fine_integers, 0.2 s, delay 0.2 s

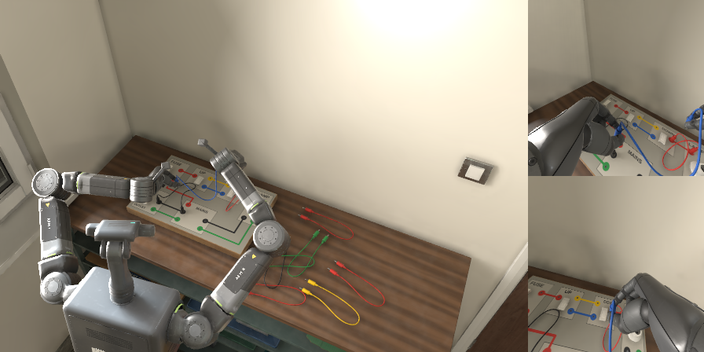R 653 -88 1067, 11 35 -93, 95 -31 -1, 1, tips 15 35 124, 16 58 125, 7 45 63, -10 43 56, -22 41 51. L 538 55 1069, 46 -46 -76, -71 -71 0, 0, tips 15 -37 124, 16 -60 125, 7 -45 63, -10 -43 56, -22 -42 51. Base. Camera -485 -560 2364, 65 19 -74, 29 -96 2
65307,-8804,106704,-23328,-16992,-4335,129,1460,3511,12423,1619,5754,12522,652,4526,6270,-1012,4337,5566,-2179,4131,5098,53780,5453,106948,25153,-10406,9218,0,1485,-3731,12446,1559,-5953,12532,680,-4494,6268,-996,-4325,5572,-2186,-4155,5086,0,0,0

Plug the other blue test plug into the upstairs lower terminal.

68622,-5993,97483,-23579,-14772,-6743,13,1600,4856,12004,1862,4314,11964,647,4531,6268,-1026,4367,5539,-2136,4130,5102,54883,4914,102081,25015,-10032,10218,0,1622,-5168,11964,1754,-4547,12050,677,-4498,6262,-1009,-4352,5559,-2128,-4108,5127,-15,-12,-5
